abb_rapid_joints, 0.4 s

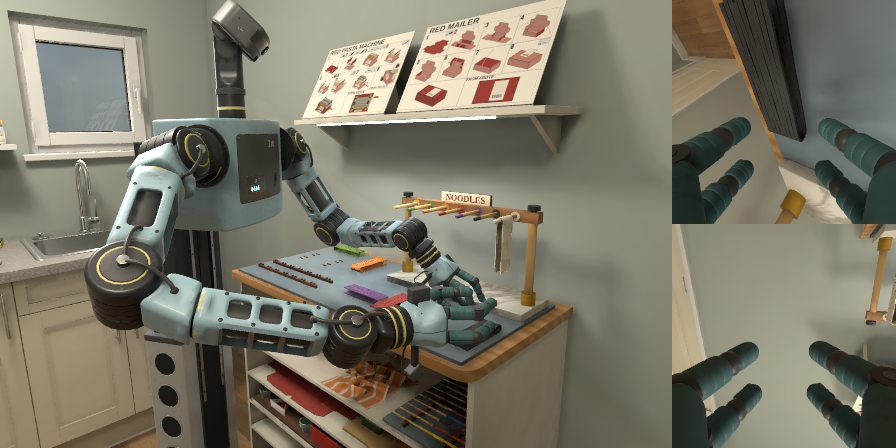R joints 18 56 -39 93 1 22 -37, 587 -211 1092, 75 66 0, -66 75 0, 36, tips 18 -26 131, 19 26 131, -19 26 131, -19 -26 131. L joints 18 25 -35 100 7 -66 2, 570 160 954, 65 -2 -76, -59 61 -53, 48, tips 18 33 131, 19 -32 131, -19 -32 131, -19 33 131. Torso joints 841. Base. Camera 584 -904 1368, -30 93 -20, 95 30 -2
T_ROB_R: MoveAbsJ [17.8,56.0,-38.5,93.1,1.0,21.8,-37.0], vmax, fine, tool0;
T_ROB_R: g_MoveTo 35.9;
T_ROB_R: Set_thumb [18.4,-25.9,131.1];
T_ROB_R: Set_index [18.6,26.1,131.3];
T_ROB_R: Set_middle [-18.6,26.0,131.4];
T_ROB_R: Set_ring [-18.6,-25.7,131.2];
T_ROB_L: MoveAbsJ [18.2,24.6,-35.3,99.7,6.8,-66.3,1.5], vmax, fine, tool0;
T_ROB_L: g_MoveTo 48.4;
T_ROB_L: Set_thumb [18.4,32.6,131.0];
T_ROB_L: Set_index [18.6,-32.1,130.8];
T_ROB_L: Set_middle [-18.6,-32.0,130.8];
T_ROB_L: Set_ring [-18.6,32.6,130.9];
Set_torso [840.8];
Set_base [0.0,0.0,0.0];

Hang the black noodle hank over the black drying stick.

T_ROB_R: MoveAbsJ [17.7,56.1,-38.4,93.2,1.0,21.8,-37.1], vmax, fine, tool0;
T_ROB_R: Set_thumb [19.1,-26.0,131.7];
T_ROB_R: Set_index [18.6,25.7,131.1];
T_ROB_R: Set_middle [-18.6,26.5,131.3];
T_ROB_R: Set_ring [-18.6,-26.3,131.5];
T_ROB_L: MoveAbsJ [41.1,7.5,-35.7,67.0,23.1,-88.8,-5.8], vmax, fine, tool0;
T_ROB_L: g_MoveTo 48.8;
T_ROB_L: Set_thumb [18.3,32.8,131.0];
T_ROB_L: Set_middle [-18.6,-32.3,130.8];
T_ROB_L: Set_ring [-18.6,32.9,131.0];
Set_base [0.2,-0.1,0.0];
